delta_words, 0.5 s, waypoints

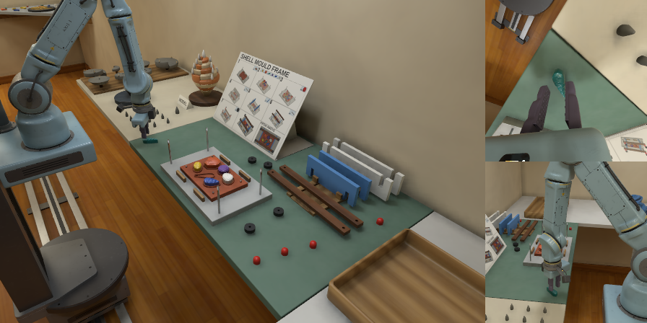R -365 614 1154, -1 100 1, 4 -1 100, 26. Base. Camera 657, 0 55 84, 100 0 0

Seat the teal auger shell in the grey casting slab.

R right 1 down 22 away 1 tipaway 0
